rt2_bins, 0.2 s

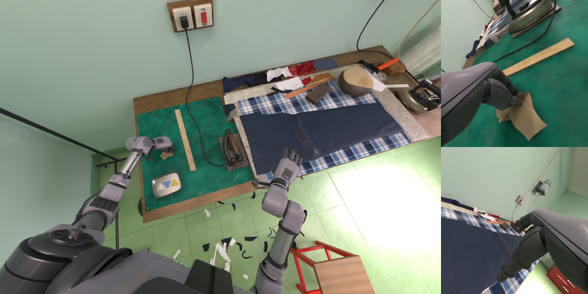R 466 -183 245, 53 -12 -84, 81 -22 55, 96, tips 15 -12 123, 26 105 124, 5 106 125, -16 106 122, -40 102 103. L 410 413 20, -2 -3 -100, -78 63 0, 0, tips 15 -37 126, 21 -52 126, 5 -51 127, -11 -49 122, -28 -48 109. Base. Camera 213 18 883, 34 11 -93, 32 -95 0

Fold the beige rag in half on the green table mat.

0 128 128 128 128 128 128 0 128 128 128 128 128 128 128 128 128 128 128 128 128 128 128 128 128 128 128 128 128 255 128 125 127 128 129 127 128 128 128 128 128 128 128 128 128 128 128 128
